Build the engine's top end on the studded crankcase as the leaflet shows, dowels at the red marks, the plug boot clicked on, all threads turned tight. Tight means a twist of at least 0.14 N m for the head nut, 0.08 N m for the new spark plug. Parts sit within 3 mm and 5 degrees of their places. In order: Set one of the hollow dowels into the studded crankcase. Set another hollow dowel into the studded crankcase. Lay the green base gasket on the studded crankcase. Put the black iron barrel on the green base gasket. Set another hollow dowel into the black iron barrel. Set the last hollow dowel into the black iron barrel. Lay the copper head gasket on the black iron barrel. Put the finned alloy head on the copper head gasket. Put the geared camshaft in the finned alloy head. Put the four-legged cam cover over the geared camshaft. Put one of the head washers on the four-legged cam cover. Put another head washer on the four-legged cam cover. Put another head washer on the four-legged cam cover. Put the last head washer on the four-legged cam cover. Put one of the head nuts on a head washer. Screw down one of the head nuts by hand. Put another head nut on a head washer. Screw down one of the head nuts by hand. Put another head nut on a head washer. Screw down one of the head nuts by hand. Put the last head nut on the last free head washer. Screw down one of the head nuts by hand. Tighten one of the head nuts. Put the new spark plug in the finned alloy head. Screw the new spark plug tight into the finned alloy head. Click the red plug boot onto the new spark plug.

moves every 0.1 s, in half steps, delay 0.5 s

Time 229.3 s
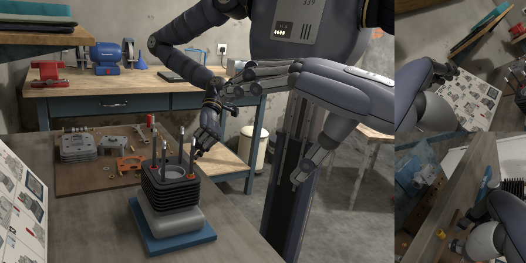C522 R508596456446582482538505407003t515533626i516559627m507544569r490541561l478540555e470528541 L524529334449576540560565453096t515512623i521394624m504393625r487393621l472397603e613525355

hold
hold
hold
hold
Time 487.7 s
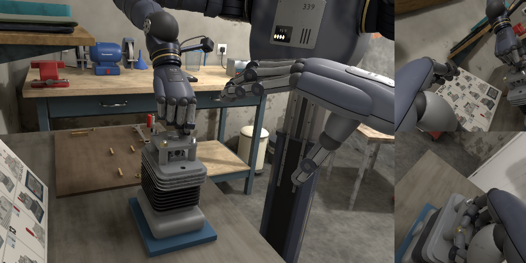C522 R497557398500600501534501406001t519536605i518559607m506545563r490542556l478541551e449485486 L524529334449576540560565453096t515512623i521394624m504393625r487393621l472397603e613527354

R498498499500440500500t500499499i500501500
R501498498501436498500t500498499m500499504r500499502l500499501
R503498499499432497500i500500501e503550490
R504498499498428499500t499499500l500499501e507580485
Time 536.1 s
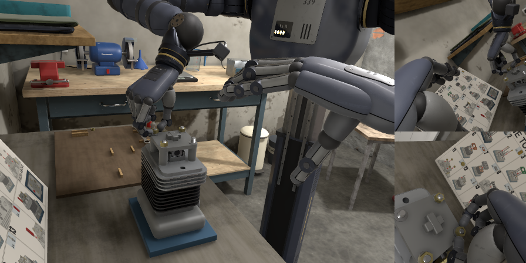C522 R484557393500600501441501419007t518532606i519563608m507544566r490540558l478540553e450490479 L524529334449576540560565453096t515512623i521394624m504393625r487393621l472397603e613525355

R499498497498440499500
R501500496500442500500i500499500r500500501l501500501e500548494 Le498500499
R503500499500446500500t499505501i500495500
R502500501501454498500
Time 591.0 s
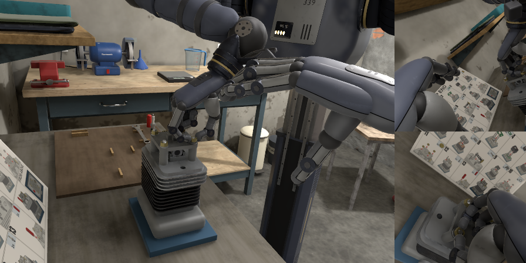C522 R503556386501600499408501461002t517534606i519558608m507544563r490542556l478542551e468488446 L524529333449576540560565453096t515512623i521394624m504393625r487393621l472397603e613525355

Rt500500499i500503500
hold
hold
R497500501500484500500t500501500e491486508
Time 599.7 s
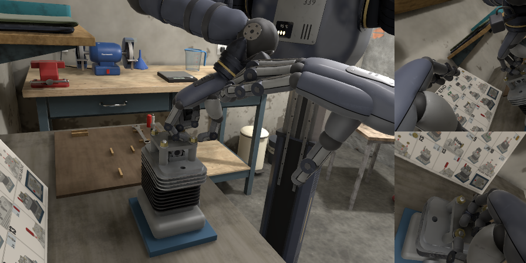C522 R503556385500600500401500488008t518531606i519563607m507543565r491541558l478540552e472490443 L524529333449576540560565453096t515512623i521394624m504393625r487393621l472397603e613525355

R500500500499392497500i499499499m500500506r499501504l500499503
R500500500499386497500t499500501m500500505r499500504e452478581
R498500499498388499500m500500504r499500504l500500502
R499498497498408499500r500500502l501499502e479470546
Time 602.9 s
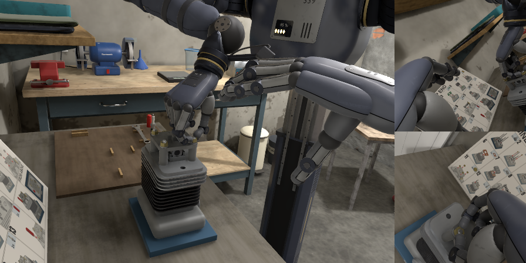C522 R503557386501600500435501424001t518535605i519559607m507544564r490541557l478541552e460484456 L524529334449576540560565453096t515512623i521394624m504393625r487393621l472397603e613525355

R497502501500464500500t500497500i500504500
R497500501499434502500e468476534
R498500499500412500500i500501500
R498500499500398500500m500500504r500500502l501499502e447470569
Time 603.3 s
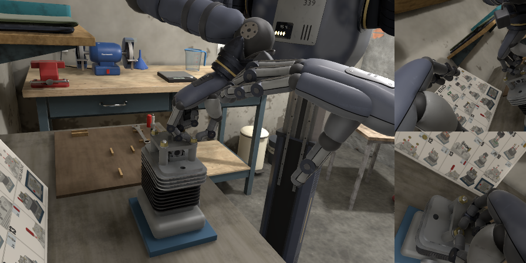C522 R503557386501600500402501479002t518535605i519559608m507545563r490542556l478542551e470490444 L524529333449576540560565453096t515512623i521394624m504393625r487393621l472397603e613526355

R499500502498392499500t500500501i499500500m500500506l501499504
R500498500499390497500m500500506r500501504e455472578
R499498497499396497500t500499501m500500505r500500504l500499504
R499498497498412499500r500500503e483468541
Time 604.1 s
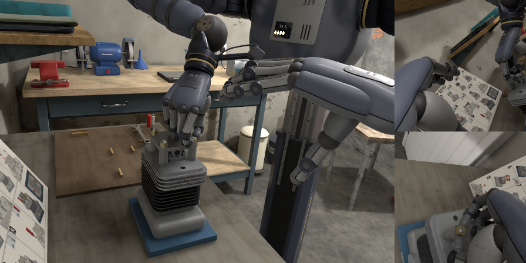C522 R503557386500600501475501403007t518531606i518563608m507544570r490541561l478540556e457482463 L523529334449576540560565453096t515512623i521394624m504393625r487393621l472397603e613525355

R499498497498454499500e489536509
R500500500498456499500t500505500i501495500m499500502r500500502l501500502e480574517
R499500502501458498500
R500500500500466500500i500496500
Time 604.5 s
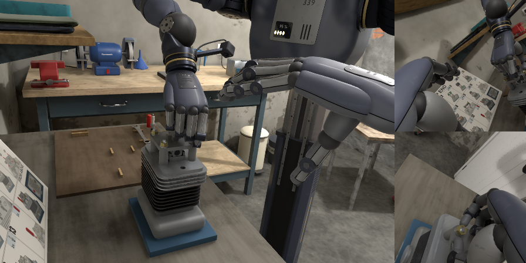C522 R503557385500600501530501405008t518530606i518564608m507544572r490541564l478539558e456472467 L524529333449576540560565453096t515512623i521394624m504393625r487393621l472397603e613525355

R499500497500496500500t499500499i500499499
R498502499500524500500t499502498i501496497m500500498r500500498l500500498
R496504501499540502500t499505497i501493496m500500497r500500497e511438491
R497502503500546500500i501494497l501500497e514438488
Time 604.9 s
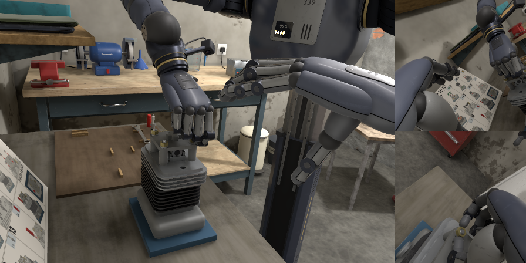C522 R503557385500600500560500420005t518532607i518561608m506544573r490540565l479539559e454477468 L524529334449576540560565453096t515512623i521394624m504393625r487393621l472397603e613525355

R499500504500548500500t500503499i500496498m500500497r500500497e504472499
R499500504500550500500t500503498i501495497m500500497r500500497l501501497
R497500503500558500500m500500497r500500497
R497500503500566500500m500500497r500500497l500500498
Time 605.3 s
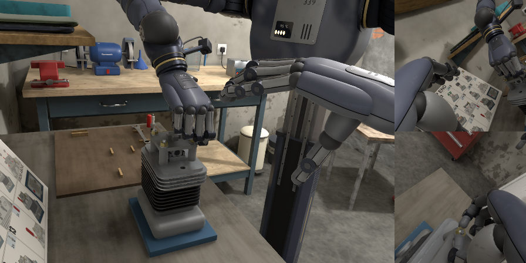C522 R503557385500600500558500418002t518534605i519560607m506544573r490541565l479539559e454480469 L524529333449576540560565453096t515512623i521394624m504393625r487393621l472397603e613525355

R497500503500572500500t501504499i501493497m500500497r500500497l500500498
R499500504500586500500m500500497l500500498e515532465
R499500504499602502500t500506499i501492497m501500497r500501497l500501498
R501500504499610502500t500506498e542528427
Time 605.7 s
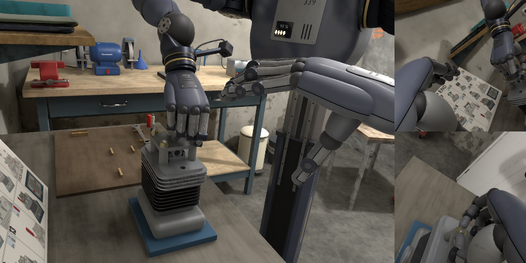C522 R503557385500600501524501403001t518536605i518560607m506544569r490540562l479540555e455473468 L524529333449576540560565453096t515512623i521394624m504393625r487393621l472397603e613525355

R501500503500610500500i501492496m500501498l500501499
R499500502500602500500t500507497r499501499l500501499e554524427
R499500502502592501500t500505498i501494497
R497500501501572503500t500502499i500498499r500501500
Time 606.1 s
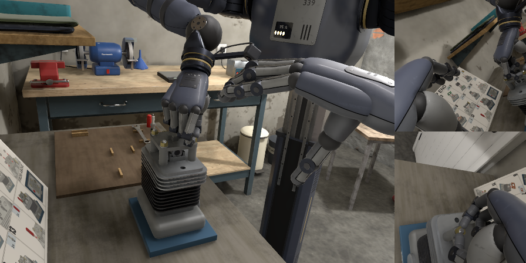C522 R503557385501600501475501403001t519536605i518559607m506544566r491540559l479540553e456480464 L524529333449576540560565453096t515512623i521394624m504393625r487393621l472397603e613525355

R497500503501548503500t500499500i500501500m501499501r501499500l500499501
R497500503500524500500t501498500i500502500
Rt500497501i499504500
Rt500497502i499504500
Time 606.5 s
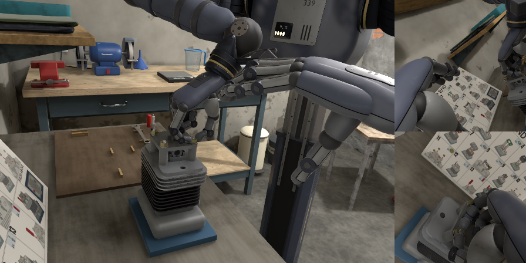C522 R503557386501600500409501458001t519535606i518558608m506545563r490542556l478541551e466486449 L524529333449576540560565453096t515512623i521394624m504393625r487393621l472397603e613525355

Rt500497501i499504500
Rt500500499i499505501
Ri499505501
Ri498505501
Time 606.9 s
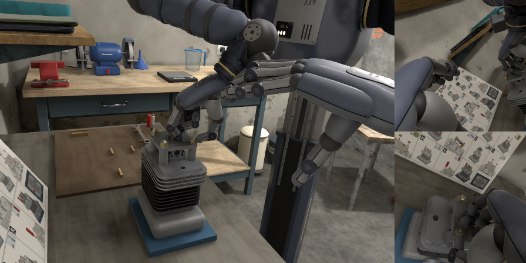C522 R503557385500600500401500487003t518534606i519559608m507544564r491541557l478541552e472490443 L524529333449576540560565453096t515512623i521394624m504393625r487393621l472397603e613525355

Ri498505501
Ri498505501
hold
Ri498505502
hold
R494504505501498498500
R494504505501484498500i499504502
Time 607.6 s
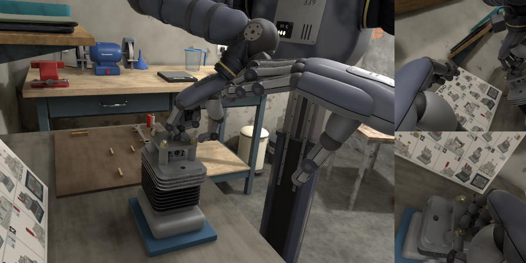C522 R504557385500600500401500488006t519532606i518562607m507544564r491541557l478540552e472490442 L524529333449576540560565453096t515512623i521394624m504393625r487393621l472397603e613525355

R494504505500466500500e482484517
R494504505501438498500
R497502503501414498500i499500501e452470554
R499500502501400498500i500499500m500500501r500500501
R500502500501392498500i500498500e446476578
R498502499498386499500i500498499e452476581
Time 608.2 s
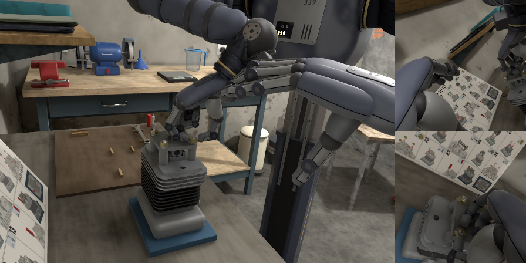C522 R503557385500600500402500480008t519532606i517565608m507544564r491541557l478540552e471490443 L524529333449576540560565453096t515512623i521394624m504393625r487393621l472397603e613525355

R500500500498388499500
R500500500499406497500e479470548
R501500498499424497500m499500502r500500502l501500502
R503500499501430498500i500499500e508444500
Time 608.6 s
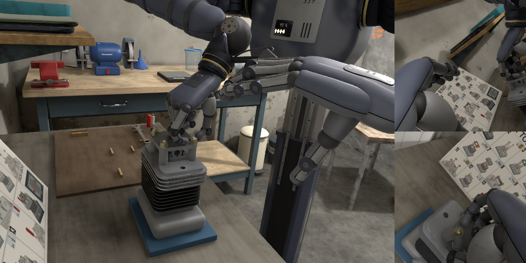C522 R503557386500600501434501425008t519531606i517565609m507544564r491541557l478540552e462484453 L523529334449576540560565453096t515512623i521394624m504393625r487393621l472397603e613525355

R503500499501438498500
R499498497498450499500
R499498497498456499500e491524508
R499498497498456499500e479566519
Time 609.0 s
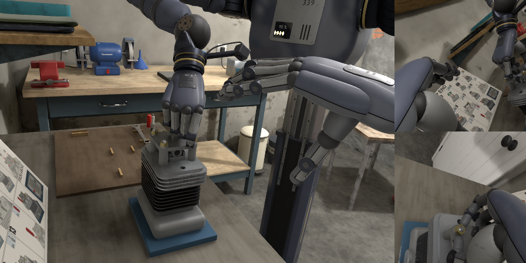C522 R502557386500600501496501400007t519532606i518564608m507544565r491541557l478540552e455478467 L523529334449576540560565453096t515512623i521394624m504393625r487393621l472397603e613525355

R499500502499456497500t499503501i500497500m500500508r499499507l500499506
R499500502501458498500t499502500i500497499m500500507r499499506l500499505
R501500498500470500500t499504498i501495497m500500503r499500502l500500502
R499502497499502502500t499507496i502492496m500500497r500500497l500500497
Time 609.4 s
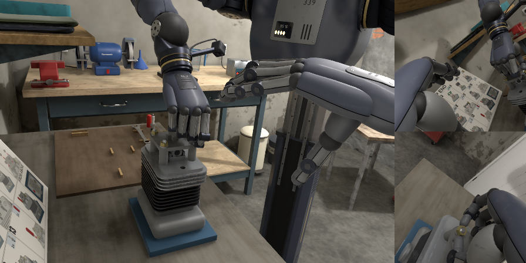C522 R503557385500600501540501409007t519532606i518563608m506544567r491541559l479540554e457469466 L524529333449576540560565453096t515512623i521394624m504393625r487393621l472397603e613525355

R496504499499530502500r500500497l501500497
R494504500500542500500t499505498i501493497m500500497r500500497l501501498e508442496
R495504503500546500500t499506498m500500497r500500497l501501498e514438488
R494504505500548500500m500500497l500500498e508468496
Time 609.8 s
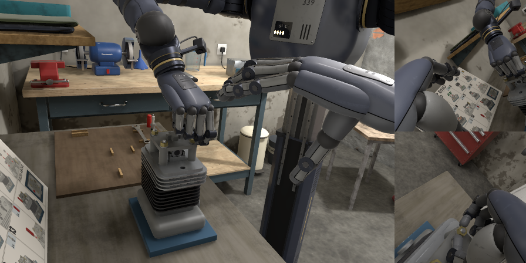C522 R503557385501600501569500428005t520533606i518562608m506543573r490540565l479539559e454482469 L523529334449576540560565453096t515512623i521394624m504393625r487393621l472397603e613525355

R494504505500550500500m500500497r500501497l500500498e499502504
R494504505500556500500
R494504505500562500500m500500497r500501498l500501498
R494504505499566502500
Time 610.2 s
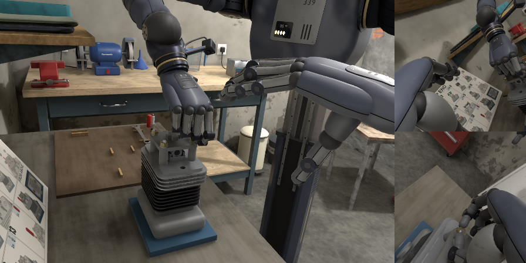C522 R503557385500600500552500415001t519536604i519560607m506543569r490540561l479540556e454476468 L524529334449576540560565453096t515512623i521394624m504393625r487393621l472397603e613525355

R494504505499582502500
R497504503500602500500m500501499r499501499l500501499e525530447
R497504503500612500500
R497504503499612502500e550524419
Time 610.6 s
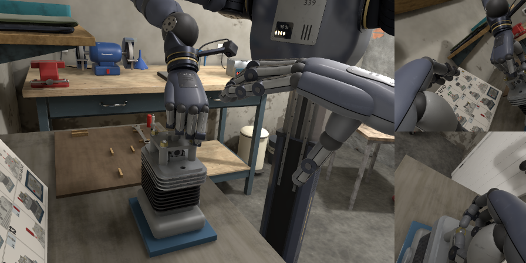C522 R503557385501600500516500401001t519536605i518561607m506543566r490541558l479540553e455474468 L524529333449576540560565453096t515512623i521394624m504393625r487393621l472397603e613525355

R499502502501606503500r500502499
R499502502501600503500t500504498i501494497m500501500r500501499
R497502501499578502500t500502499i500498499e545526451
R497502501499552502500t500500499i500501500m500499500r500499501
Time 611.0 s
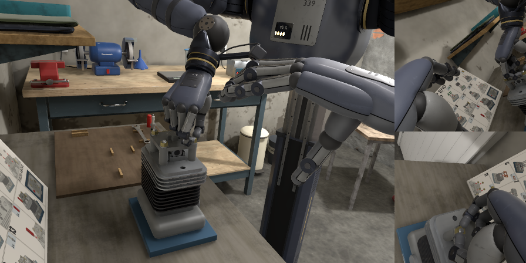C522 R503557386501600500452501412001t519536605i518561607m506544563r490541557l478542552e457482462 L524529334449576540560565453096t515512623i521394624m504393625r487393621l472397603e613526355

R496502501499516502500t500499500i499503500m500499500
R495502503499482502500i499503500
R495500503497448501500
R496500501498422499500e457472545
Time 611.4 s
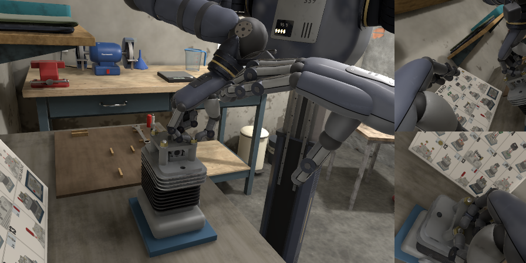C522 R503557386501600501405501470002t519535605i518559607m506545563r490543556l478542551e467488447 L524529333449576540560565453096t515512623i521394624m504393625r487393621l472397603e613525355

R496500501498404499500t500499500
R496498499498394499500e444470577
R499498497498388499500
R501498498498388499500i500500501e461468572
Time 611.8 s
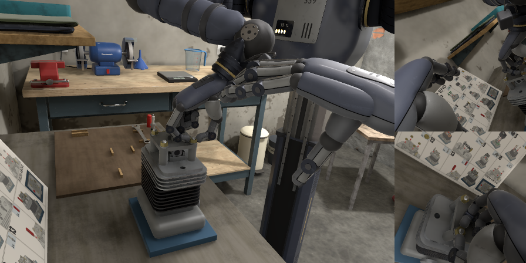C522 R503557386500600501404500472004t519534605i518562606m506544563r490542557l478542551e470490444 L524529333449576540560565453096t515512623i521394624m504393625r487393621l472397603e613525355

R500498500499400497500
R501498498499416497500
R503500499499424497500i500499500e503446509
R503500499498436499500i500499500
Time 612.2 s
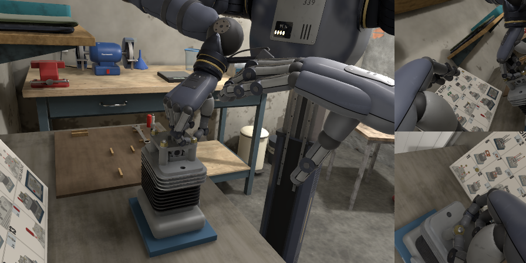C522 R502558386500600501437501422005t519533605i518562606m506544563r490542557l478542551e460484457 L524529334449576540560565453096t515512623i521394624m504393625r487393621l472397603e613525355

R503498499498448499500
R503498499498454499500
R500500500498456499500i500498500e483554516
R500500500499456497500t499500501i500499500m500499511r500498509l501497508
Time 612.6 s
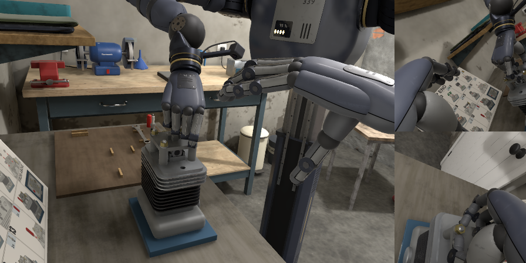C522 R502557386500600502513502401005t519533605i518563607m506544563r490542557l478542551e455477468 L523529334449576540560565453096t515512623i521394624m504393625r487393621l472397603e613525355

R497500501499458497500t499503500i500497499m500499510r500499508l501497507
Rt499506499i501494498m500500505r500500504l501499503
R498500499499508502500t499508497i502493496m500500497r500500497l500500498
R497502497501532503500i501493496m500500497r500500497l501500497e509450490
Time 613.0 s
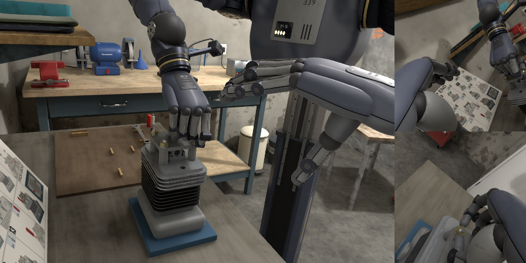C522 R503557385499600500550501413005t519533605i518562607m506544563r490542557l478542551e456470466 L524529333449576540560565453096t515512623i521394624m504393625r487393621l472397603e613525355

R496502501500544500500t499506498i501492497m500500497r500500497l500500498
R497500503500546500500t499505498i500494498m500500497r500500497l501501498e511458493
R497500503500546500500t500506497i501493497m500500497l500501498e495504509
R497502503500552500500t500505498i501494497m500500497r500501497l500501498e487536515
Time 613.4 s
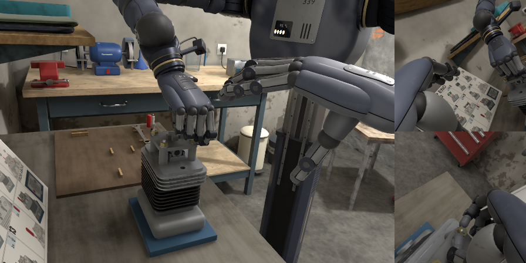C522 R503557385501600500566500425001t520536605i518561608m506543571r490541563l479540557e454482469 L524529334449576540560565453096t515512623i521394624m504393625r487393621l472397603e613525355

R495502503500560500500t500504498l500501498
R495502503500566500500m500501498
R497502503499576502500t500506497i501492496r500501499l500501499
R497502503501592503500m500501499e521528454
